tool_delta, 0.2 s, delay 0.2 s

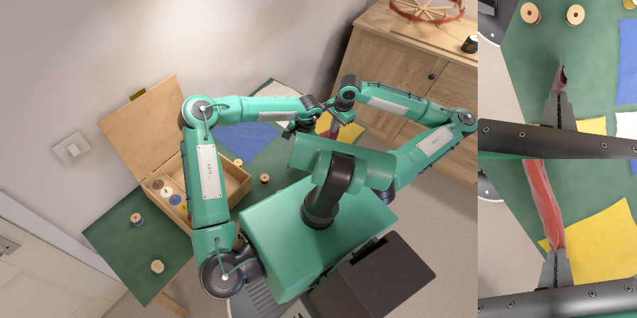R 370 848 744, -1 100 -1, -49 1 87, 2. L 213 845 646, 0 100 0, -49 0 87, 2. Base. Camera 1019, -2 82 58, 100 2 0

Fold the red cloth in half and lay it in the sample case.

R500502499500499500499 L500500500 B500500500
